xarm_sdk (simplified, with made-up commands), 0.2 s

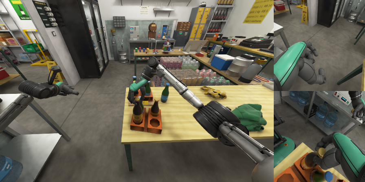R 474 -22 230, -21 -5 -98, -26 97 0, 20, tips 16 30 124, 24 62 125, 7 68 125, -10 43 56, -22 41 51. L 562 351 249, 48 -43 -76, -66 -75 0, 25, tips 17 -19 106, 17 -75 107, 6 -44 74, -10 -40 66, -21 -39 59. Base. Camera 106 -3 592, 79 -3 -61, -4 -100 0
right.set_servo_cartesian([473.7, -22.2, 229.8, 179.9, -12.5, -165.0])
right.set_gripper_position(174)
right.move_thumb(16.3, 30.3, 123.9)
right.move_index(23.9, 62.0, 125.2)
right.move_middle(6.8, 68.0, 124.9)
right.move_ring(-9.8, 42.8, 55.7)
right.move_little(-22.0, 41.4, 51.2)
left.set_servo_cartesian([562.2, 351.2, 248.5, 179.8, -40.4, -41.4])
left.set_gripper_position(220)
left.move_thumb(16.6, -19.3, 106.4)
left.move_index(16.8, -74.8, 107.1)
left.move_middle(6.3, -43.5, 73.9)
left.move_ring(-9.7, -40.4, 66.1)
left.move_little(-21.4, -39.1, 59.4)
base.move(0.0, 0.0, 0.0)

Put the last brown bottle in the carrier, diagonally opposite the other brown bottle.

right.set_servo_cartesian([472.9, -22.1, 223.5, 179.9, -12.5, -164.9])
right.set_gripper_position(40)
right.move_thumb(20.7, 63.3, 108.9)
right.move_index(21.0, 45.3, 118.9)
right.move_middle(5.8, 50.3, 117.1)
right.move_ring(-9.9, 43.0, 55.3)
right.move_little(-21.6, 41.4, 51.2)
left.set_servo_cartesian([561.7, 351.2, 248.9, 179.9, -40.4, -41.4])
left.set_gripper_position(226)
left.move_thumb(16.0, -18.8, 106.0)
left.move_index(16.8, -75.6, 107.1)
left.move_middle(6.3, -43.6, 73.7)
left.move_ring(-9.7, -40.4, 66.2)
left.move_little(-20.8, -39.5, 58.6)
base.move(0.0, -0.1, 0.0)
